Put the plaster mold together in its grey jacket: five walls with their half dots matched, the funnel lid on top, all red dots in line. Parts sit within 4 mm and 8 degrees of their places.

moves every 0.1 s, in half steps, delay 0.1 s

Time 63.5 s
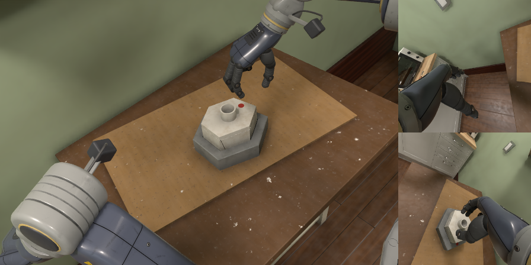C545 R510628406500600502404501473044t515517624i524576626m506577626r490540566l479539560e609593417 L430620310500600500594500467096t515512623i521394624m504394625r487393622l472396602e497628279

hold
hold
hold
hold
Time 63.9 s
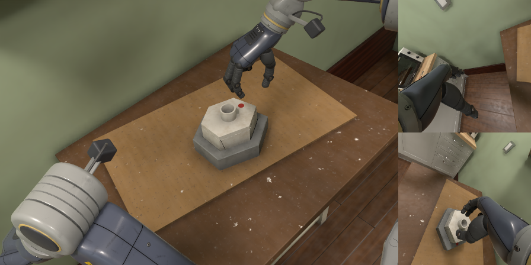C545 R510628406500600502404501473044t515517624i524576626m506577626r490540566l479539560e609593417 L430620310500600500594500467096t515512623i521394624m504394625r487393622l472396602e497628279

done
